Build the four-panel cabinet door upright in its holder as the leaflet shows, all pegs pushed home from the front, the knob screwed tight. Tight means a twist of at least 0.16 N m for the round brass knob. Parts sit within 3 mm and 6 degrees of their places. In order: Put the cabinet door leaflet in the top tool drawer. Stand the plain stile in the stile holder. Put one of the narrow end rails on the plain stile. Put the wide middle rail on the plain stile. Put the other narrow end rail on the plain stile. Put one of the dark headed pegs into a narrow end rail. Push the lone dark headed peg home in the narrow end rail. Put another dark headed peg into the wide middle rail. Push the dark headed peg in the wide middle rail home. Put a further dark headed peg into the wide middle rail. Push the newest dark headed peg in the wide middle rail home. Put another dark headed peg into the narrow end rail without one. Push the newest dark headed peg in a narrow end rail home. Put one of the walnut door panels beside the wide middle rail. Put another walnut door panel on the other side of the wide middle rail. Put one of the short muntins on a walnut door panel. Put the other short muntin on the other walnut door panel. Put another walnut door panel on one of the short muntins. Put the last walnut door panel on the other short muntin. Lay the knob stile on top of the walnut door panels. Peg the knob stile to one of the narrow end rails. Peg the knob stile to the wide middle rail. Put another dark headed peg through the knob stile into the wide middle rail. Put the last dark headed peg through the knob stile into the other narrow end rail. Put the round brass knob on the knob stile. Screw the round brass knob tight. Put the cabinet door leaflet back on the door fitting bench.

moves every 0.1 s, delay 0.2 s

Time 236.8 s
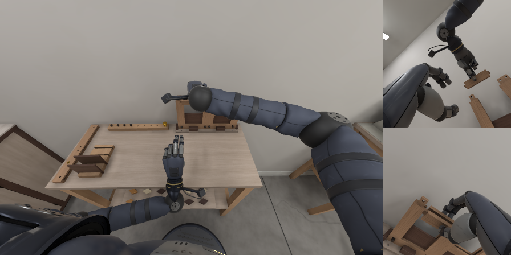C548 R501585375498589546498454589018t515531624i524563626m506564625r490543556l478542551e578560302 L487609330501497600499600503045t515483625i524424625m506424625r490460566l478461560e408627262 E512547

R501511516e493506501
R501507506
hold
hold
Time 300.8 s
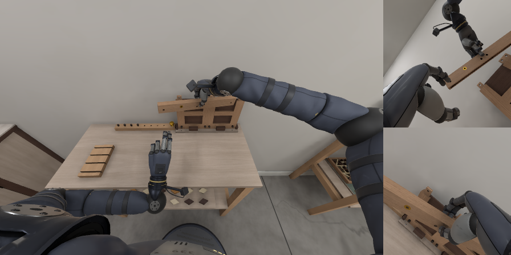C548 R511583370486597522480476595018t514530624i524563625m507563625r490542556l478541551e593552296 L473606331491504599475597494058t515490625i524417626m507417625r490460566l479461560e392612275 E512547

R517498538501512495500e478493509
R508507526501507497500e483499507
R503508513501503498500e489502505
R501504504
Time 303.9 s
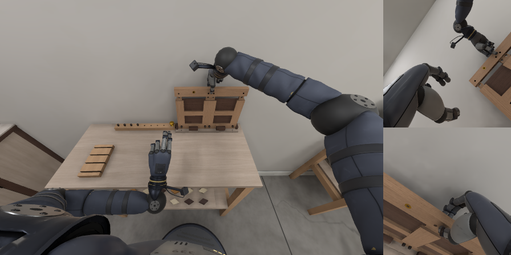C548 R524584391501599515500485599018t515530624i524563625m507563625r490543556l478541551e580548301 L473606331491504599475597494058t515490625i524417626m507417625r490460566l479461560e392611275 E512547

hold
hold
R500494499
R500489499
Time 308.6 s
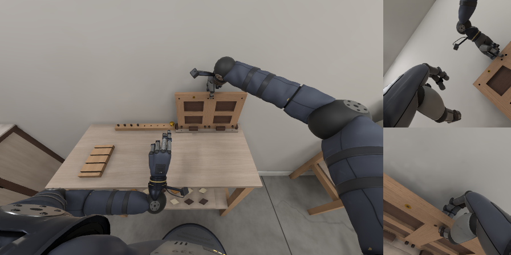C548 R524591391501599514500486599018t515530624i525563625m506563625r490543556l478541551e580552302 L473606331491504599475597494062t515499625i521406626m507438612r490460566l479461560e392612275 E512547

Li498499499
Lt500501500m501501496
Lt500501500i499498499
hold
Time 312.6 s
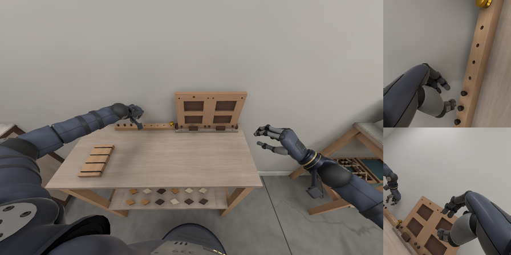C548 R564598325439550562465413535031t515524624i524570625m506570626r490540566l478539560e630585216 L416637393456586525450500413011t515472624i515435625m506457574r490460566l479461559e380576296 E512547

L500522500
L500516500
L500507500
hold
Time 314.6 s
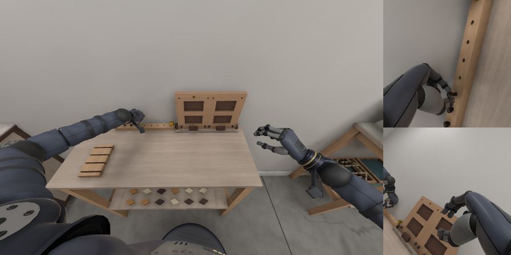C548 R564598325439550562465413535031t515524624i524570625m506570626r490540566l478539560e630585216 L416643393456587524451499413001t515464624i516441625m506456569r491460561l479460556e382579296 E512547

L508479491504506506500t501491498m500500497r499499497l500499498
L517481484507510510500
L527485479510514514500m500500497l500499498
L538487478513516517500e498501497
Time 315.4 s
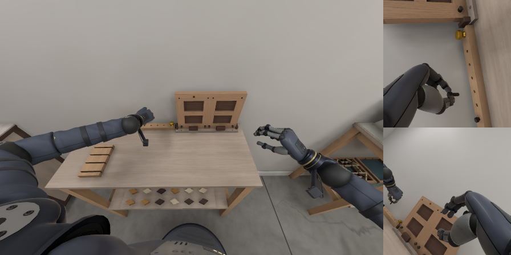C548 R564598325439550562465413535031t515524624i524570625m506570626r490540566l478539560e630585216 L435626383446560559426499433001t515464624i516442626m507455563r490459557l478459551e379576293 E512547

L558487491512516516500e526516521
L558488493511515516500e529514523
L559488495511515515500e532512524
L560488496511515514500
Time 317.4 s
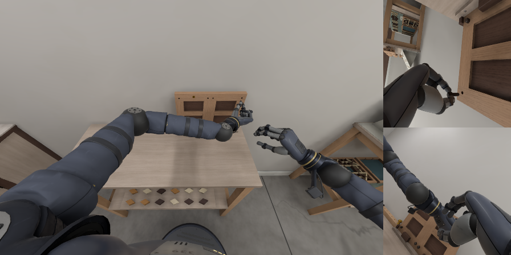C548 R564598325439550562465413535031t515524624i524570625m506570626r490540566l478539560e630585216 L562596375533465588428431499001t515464624i516442626m507455563r490457556l478458550e452576327 E512547

hold
L499500502
hold
hold
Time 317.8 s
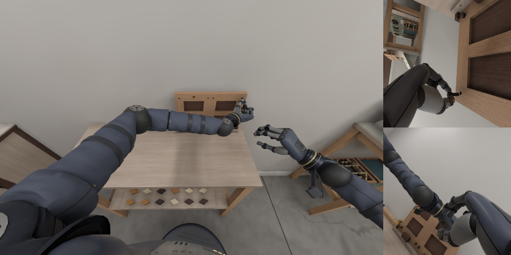C548 R564598325439550562465413535031t515524624i524570625m506570626r490540566l478539560e630585216 L563596379535465587430429500001t515464624i516442626m507455563r490457556l478458550e455574327 E512547

L499501502
L499502505500501500500
L499501507
L499500506
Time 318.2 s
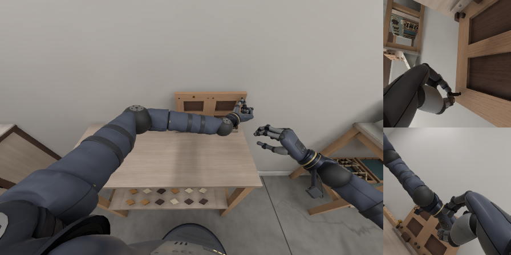C548 R564598325439550562465413535031t515524624i524570625m506570626r490540566l478539560e630585216 L563596380536465587430429500001t515464624i516442626m507455563r490457556l478458550e455574327 E512547

L500500503
hold
hold
hold
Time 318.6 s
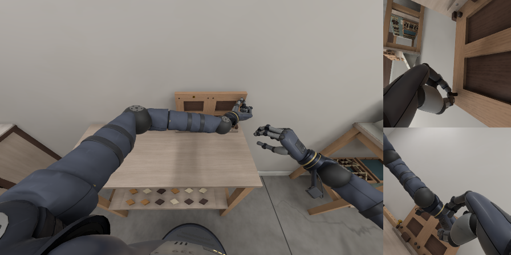C548 R564598325439550562465413535031t515524624i524570625m506570626r490540566l478539560e630585216 L563596382536465586430429501001t515464624i516442626m507455563r490457556l478458550e455574327 E512547

L500500504
L500500507e503495501
L500500505e502495501
L500499502e500499500
hold
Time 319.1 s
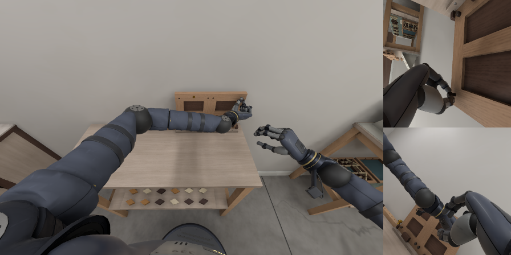C548 R564598325439550562465413535031t515524624i524570625m506570626r490540566l478539560e630585216 L563596384536465586429429501001t515464624i516442626m507455563r490457556l478458550e455573328 E512547

hold
hold
Lt501493498i501507497
Lt500498499i500502499
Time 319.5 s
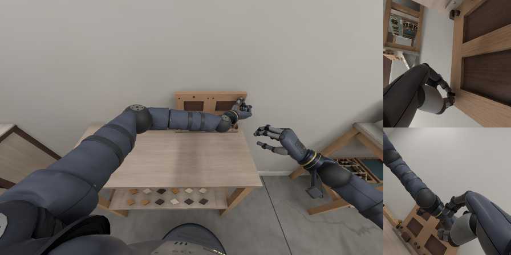C548 R564598325439550562465413535031t515524624i524570625m506570626r490540566l478539560e630585216 L563596384536465586429429501001t515464624i516442626m507455563r490457556l478458550e455573328 E512547

Lt500501500i500499500
Lt500502500i500498500
Lt500503500i499497500
Lt500504500i499496500
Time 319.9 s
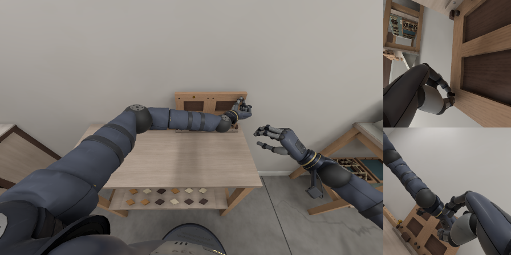C548 R564598325439550562465413535031t515524624i524570625m506570626r490540566l478539560e630585216 L563596384536465586430429501003t515466624i516441625m507455563r490457556l478458550e455573328 E512547

Lt500504500m500502503r500502504l500502504
Lm500503505r500501503l500501503
Li500499500m500501507r500502506l501502506
Ll501501503
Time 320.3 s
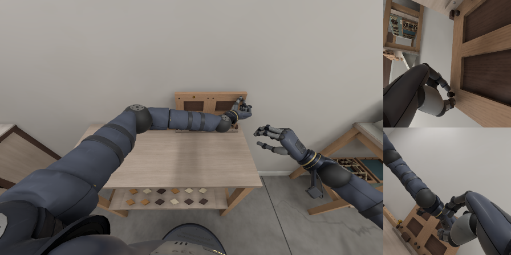C548 R564598325439550562465413535031t515524624i524570625m506570626r490540566l478539560e630585216 L563596384536465586430429501008t515470624i515437625m507456564r490457557l478459551e455573328 E512547

L500500498m500500504r500500504
L500500492m500500502r500500502l500500502
L499500486m500500502r500500502
L495495488m500500502r500500502
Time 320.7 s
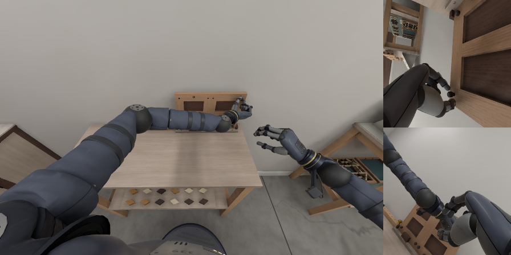C548 R564598325439550562465413535031t515524624i524570625m506570626r490540566l478539560e630585216 L563596384536465586430429501009t515471624i515435626m507457571r490459563l479461556e455573328 E512547

L491491494r500500502l500500502
L492492501m499499502r500501501
L496496505500501499500r500501501l501500501
L499498507
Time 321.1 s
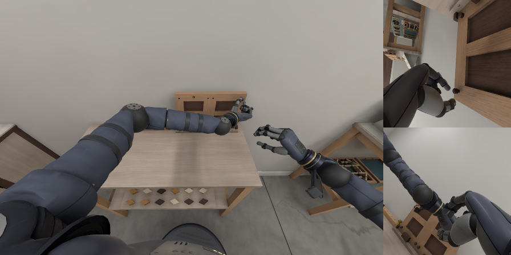C548 R564598325439550562465413535031t515524624i524570625m506570626r490540566l478539560e630585216 L561594380536465586430429501009t515471624i515435626m507458573r490459565l478461559e452572328 E512547

L500500507500500500500
L500500504
hold
hold
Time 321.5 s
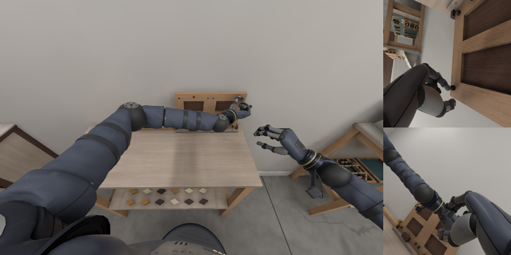C548 R564598325439550562465413535031t515524624i524570625m506570626r490540566l478539560e630585216 L560593382537465586429429501010t515471624i515435626m506457574r490460566l479461559e451572328 E512547

hold
hold
hold
L495501489499499499500
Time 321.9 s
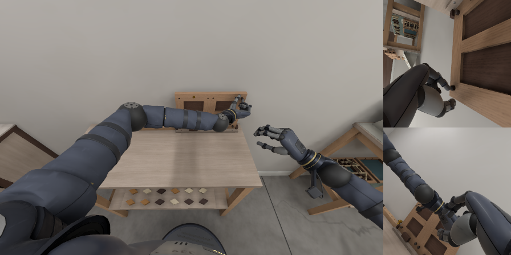C548 R564598325439550562465413535031t515524624i524570625m506570626r490540566l478539560e630585216 L560593382537465586429429501010t515471624i515435626m506457574r490460566l479461559e451572328 E512547

L488503481498497497500i500499500
L471508486495492493500
L454511497492488488500e468518495
L445514502490487486500t500501500
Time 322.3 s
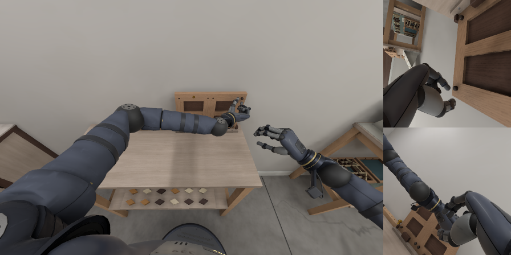C548 R564598325439550562465413535031t515524624i524570625m506570626r490540566l478539560e630585216 L554595377530467590426433500010t515471624i515435626m506457574r490460566l479461559e446575328 E512547

L442514502489486486500
L441514500490486486500
L441513499491486486500e460513486
L441513499490486487500
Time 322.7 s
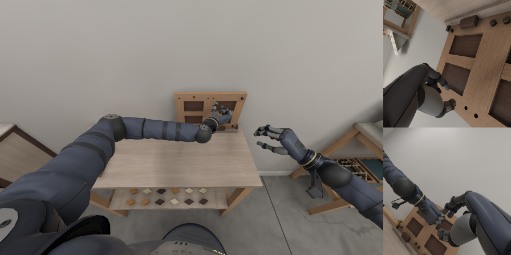C548 R564598325439550562465413535031t515524624i524570625m506570626r490540566l478539560e630585216 L531601378508477597415447494011t515471624i515435626m506456574r490460566l479461559e433581325 E512547

L441513500490486487500
L440514500490486487500
L440513499491486487500
L441512500491486487500e463498479
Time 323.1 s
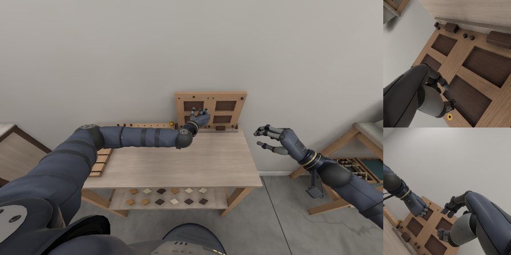C548 R564598325439550562465413535031t515524624i524570625m506570626r490540566l478539560e630585216 L504607378484493599408464483011t515472624i515435626m506456574r490460566l479461559e415586318 E512547

L441512500490486487500e464493479
L441513501490486487500e465491477
L440513502490486486500e467490475
L440513502490486486500e468487475
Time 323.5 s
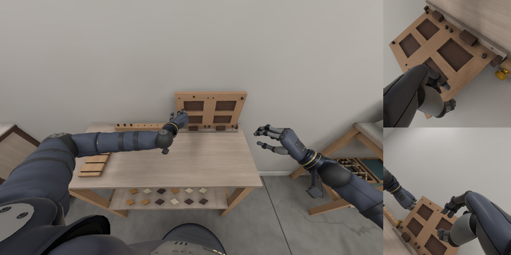C548 R564598325439550562465413535031t515524624i524570625m506570626r490540566l478539560e630585216 L474614379463516591408480466011t515472624i515435626m506456574r490460566l479461559e394585306 E512547

L440513503489486486500e472485476
L440513505489485485500e475483477
L440514507488484485500
L440515509487483484500
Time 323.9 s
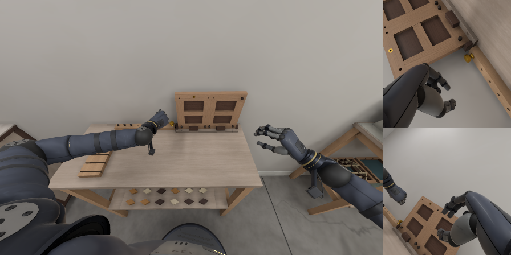C548 R564598325439550562465413535031t515524624i524570625m506570626r490540566l478539560e631585216 L450620380452537579413491451011t515472624i515435626m506456574r490460566l479461559e384580298 E512547

L441515512487482483500
L444515515487482482500
L449515518486482482500
L459513520487483483500
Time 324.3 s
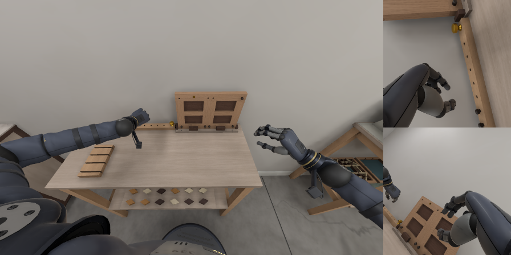C548 R564598325439550562465413535031t515524624i524570625m506570626r490540566l478539560e630585216 L421629384447566552430500429011t515472624i515435626m506456574r490460566l479461559e375572289 E512547

L471511519489486486500
L482508516492490489500
L489505512495492493500
L495503506498496496500
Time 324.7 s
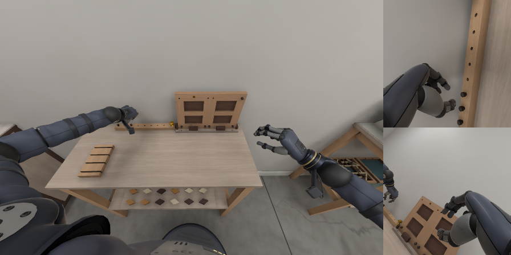C548 R564598325439550562465413535031t515524624i524570625m506570626r490540566l478539560e631585216 L408635391453583530446500416011t515472624i515435626m506456574r490460566l479461559e376571290 E512547

hold
L500499499500500500500
L500499499
hold
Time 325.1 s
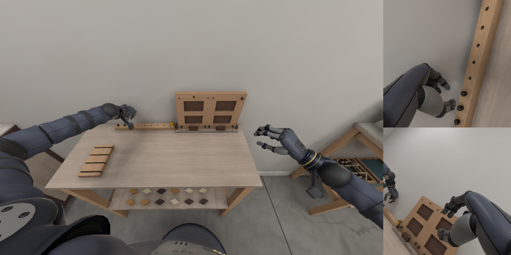C548 R564598325439550562465413535031t515524624i524570625m506570626r490540566l478539560e630585216 L406636393457587525450500413011t515472624i515435626m506456574r490460566l479461559e377572293 E512547

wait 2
L500511500e502501503
L499522500
L500524500
L500521500
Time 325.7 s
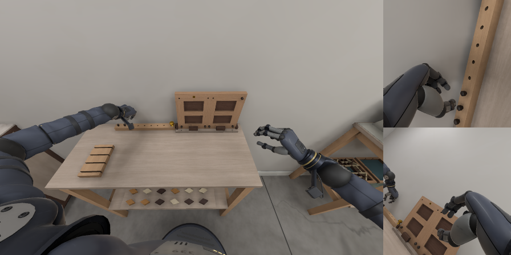C548 R564598325439550562465413535031t515524624i524570625m506570626r490540566l478539560e630585216 L405639393456586525450500413011t515472624i515435626m506456574r490460566l479461559e378573294 E512547

L500512500
L500504499
hold
hold
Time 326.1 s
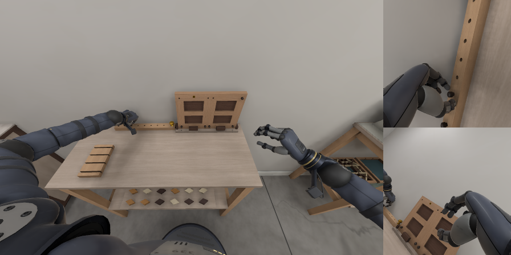C548 R564598325439550562465413535031t515524624i524570625m506570626r490540566l478539560e631585216 L405646393457586525450500413011t515472624i515435625m506456574r490460566l479461559e379575294 E512547

Lt500496500i500505500
Lt500495500
Li500506500
Lt501496500i501507500
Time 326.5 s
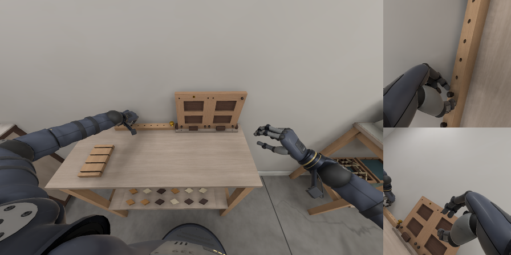C548 R564598325439550562465413535031t515524624i524570625m506570626r490540566l478539560e630585216 L406646393457586525450500413009t515470624i515436626m506456574r490460566l479461559e379575294 E512547

L499501500t500496500i501507500
Lt500496500i501508499
Lt500498499i501506498
Lt501493497i502509496m500500498r500500498l500500499
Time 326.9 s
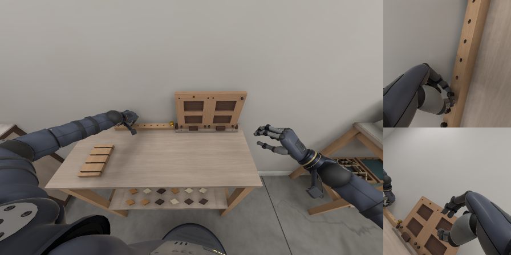C548 R564598325439550562465413535031t515524624i524570625m506570626r490540566l478539560e630585216 L405646393457586525450500413002t515466625i516441627m506456574r490460566l479461559e379575294 E512547

L499500500t501490496i502511495m500500497r500500497l500500497
L499494499
L499487499t501492498i501509498m500500497r500500497l501500497
L500481500t501495499i501505499m500500497r500500497
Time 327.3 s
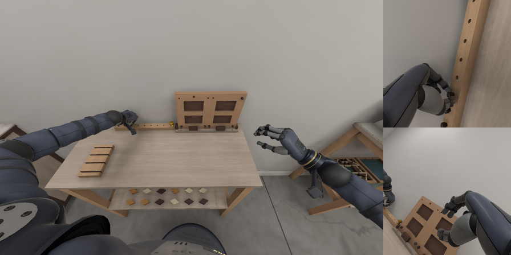C548 R564598325439550562465413535031t515524624i524570625m506570626r490540566l478539560e630585216 L405645393457587525450500413001t515466624i516443625m506456572r490460563l479461557e379575294 E512547

L501478499500501501500i501504499m500500497l500500498
L506478494502504505500t501495499m500500497r500499498l500499499
L511479489505509509500
L518483483507513513500
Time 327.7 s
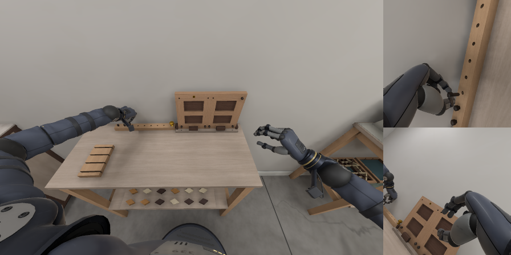C548 R564598325439550562465413535031t515524624i524570625m506570626r490540566l478539560e630585216 L406636392454585527448500415002t515466624i516442626m506456568r490460560l479460555e377571292 E512547

L525487479509517516500
L532488479510519519500i500505499
L537487482511519520500t501493498i500506498
L543487485511519519500t501495498i500505498r499499499l500500499
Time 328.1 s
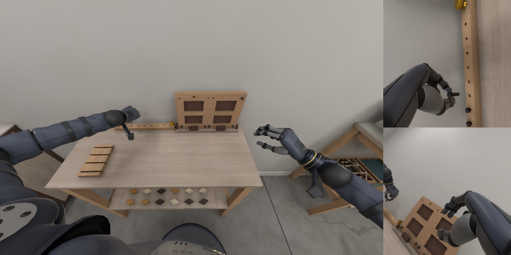C548 R564598325439550562465413535031t515524624i524570625m506570626r490540566l478539560e631585216 L416629385446568550429496429002t515466624i516442626m506456567r490459560l479460554e374570288 E512547

L547487487511520519500t501494498i501506498
L550487489511520520500t501495499i501505499m500500499e510509513
L553487491511519520500e514510518
L555485494511519520500m501500500r500500501l500500501e518512521
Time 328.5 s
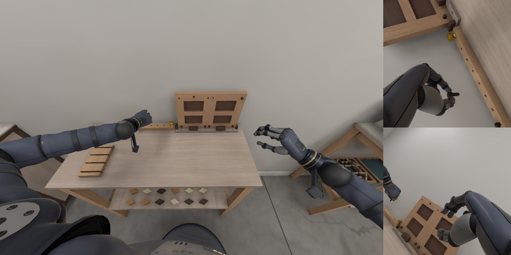C548 R564598325439550562465413535031t515524624i524570625m506570626r490540566l478539560e630585216 L434623380448544573416485449002t515466624i516442626m506456567r490458559l479460554e375572289 E512547

L557486495510519519500m500500501e520513522
L557486496510519519500e522510524
L557486497510519519500t501493498i500506498l501500500e525507525
L557485498510519518500i501507498m500500499r500500499l501500499e527505525
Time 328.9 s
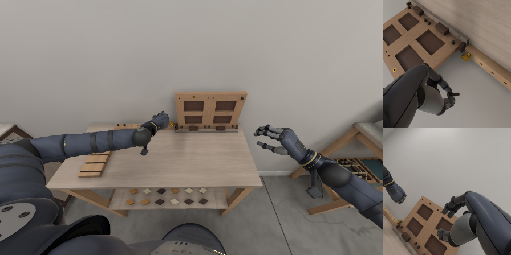C548 R564598325439550562465413535031t515524624i524570625m506570626r490540566l478539560e630585216 L459615377463517591411466470002t515466624i516442626m506456567r490458560l478460554e382577297 E512547

L557486498510518518500t501491497i501508497m500500498r500499498l500499498e528503525
L557486499510518518500i502509497m500500497r500499497e530498526
L557485499510519518500t502490497i502510497l500499498
L556485499510519519500m500499498r500499498
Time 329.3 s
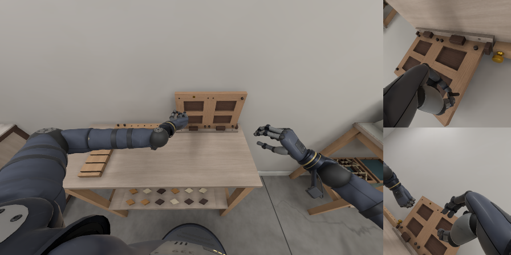C548 R564598325439550562465413535031t515524624i524570625m506570626r490540566l478539560e630585216 L485608376488494599418445487002t515466624i516443626m506456566r490458559l478459553e394580309 E512547

L555485498510519519500m500499498
L552485497510519518500l500500499
L547485498509517517500e528477519
L537488500507514514500e523476515
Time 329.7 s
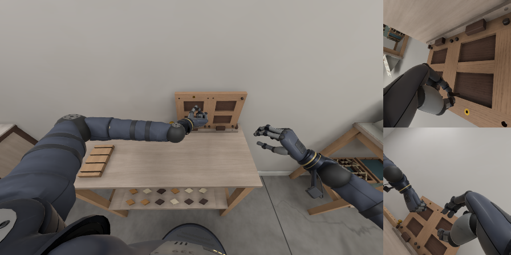C548 R564598325439550562465413535031t515524624i524570625m506570626r490540566l478539560e630585216 L514600375525478594437422498002t516466624i517443626m506455563r490457556l478458551e412574321 E512547

L527491504505511510500e519478511
L514495510503506505500e511487506
L504498514501502502500t501493498i500507497
L499500510t501495499i500504498m500501501r500501501l501500501
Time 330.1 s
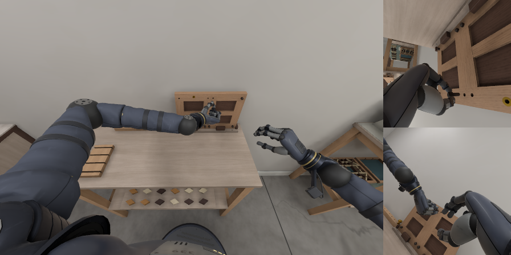C548 R564598325439550562465413535031t515524624i524570625m506570626r490540566l478539560e630585216 L527596376542475587449414500002t516466624i517443626m506455563r490457556l478458551e419566326 E512547

Lm500501503r500501502l501501502
L500499500t501495499m500501503r500501503l501501503
Lm500500503
hold
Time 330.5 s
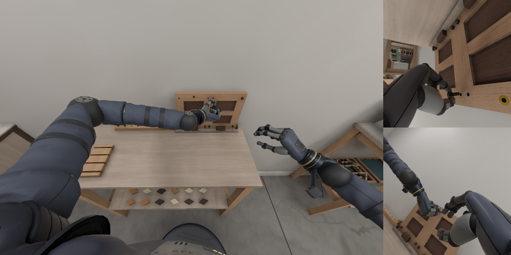C548 R564598325439550562465413535031t515524624i524570625m506570626r490540566l478539560e630585216 L527596379543476587450413500002t516466624i516442626m506456565r490458558l478459552e421565326 E512547

hold
L500500503501498500500
L500500505503496500500
L501500506
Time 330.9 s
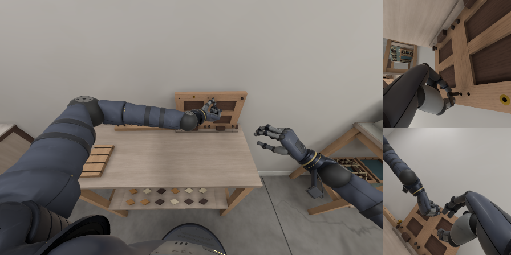C548 R564598325439550562465413535031t515524624i524570625m506570626r490540566l478539560e630585216 L527596379543475587450413500002t516466624i516442626m506456567r490458560l479459554e421565326 E512547

L500501507
hold
L499500501
hold
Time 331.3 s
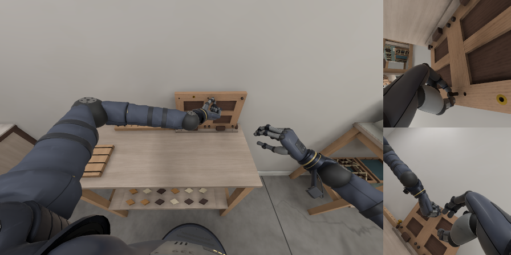C548 R564598325439550562465413535031t515524624i524570625m506570626r490540566l478539560e630585216 L527596382540473588450413496002t516466624i516442626m506456567r490458560l479459554e423566327 E512547

hold
L500500504
L500500508
hold
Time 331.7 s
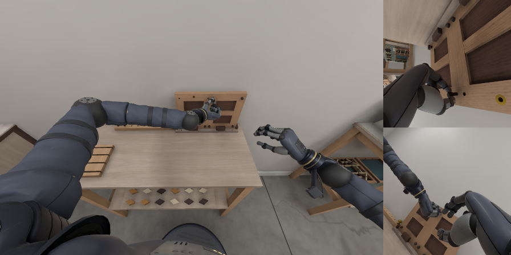C548 R564598325439550562465413535031t515524624i524570625m506570626r490540566l478539560e630585216 L527596383540473588450413496002t516466624i516442626m506456567r490458560l479459554e423566327 E512547

hold
hold
hold
hold
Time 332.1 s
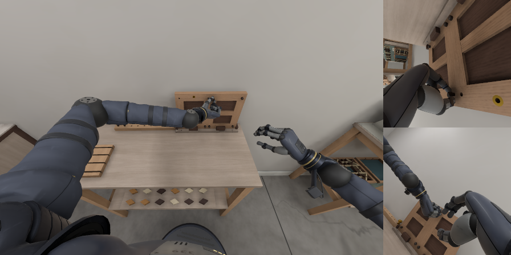C548 R564598325439550562465413535031t515524624i524570625m506570626r490540566l478539560e630585216 L527596384540473588450413496002t516466624i516442626m506456567r490458560l479459554e423566327 E512547

Lt500497499i500502499
Lt501500500i500500501
Lt500502500i500499500
Lt500503500i500498500
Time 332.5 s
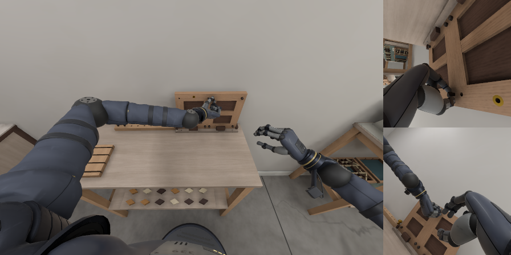C548 R564598325439550562465413535031t515524624i524570625m506570626r490540566l478539560e630585216 L527596384540473588450413496003t516466624i516441626m506456567r490458560l479459554e423566327 E512547

Lt500504500i500496499
Lt500504500
Lt500502500i499496500m500500502r500500502l500500502
Lm500502504r500501504l500501504
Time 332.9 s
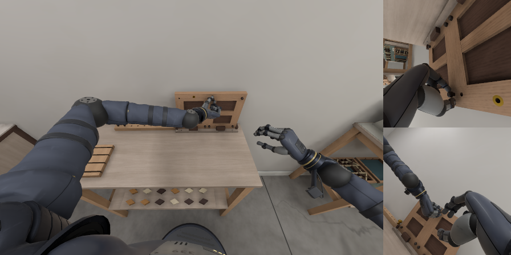C548 R564598325439550562465413535031t515524624i524570625m506570626r490540566l478539560e630585216 L527596384540473588450413496008t516470624i516438625m506456567r490458560l479459554e423566327 E512547

Lm500501505r500501504
Lr500502503l501501503
L500500496m500500502r500500502l500500502
L500500488m500499502r500500502l500500501
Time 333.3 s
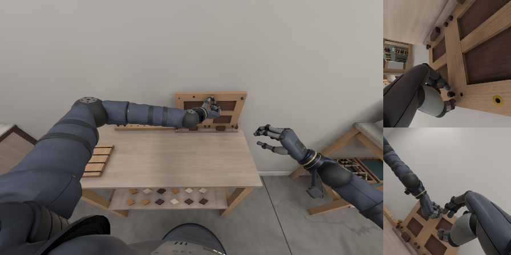C548 R564598325439550562465413535031t515524624i524570625m506570626r490540566l478539560e630585216 L527596384540473588450413496010t516471624i515435626m506457572r490459564l478460558e423566327 E512547

L498496486t499500500l500500501
L494491490
L493489497
L495493503
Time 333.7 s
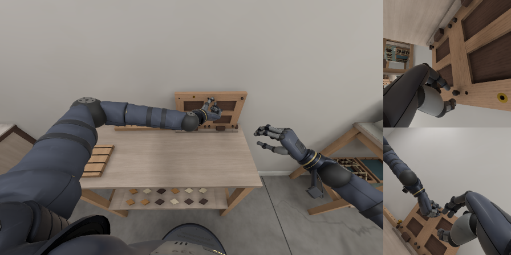C548 R564598325439550562465413535031t515524624i524570625m506570626r490540566l478539560e630585216 L526595380540473588450413496010t515471624i515435626m506456574r490459566l478461559e422566327 E512547

L498496506
L499499507
L500500506
L500500503
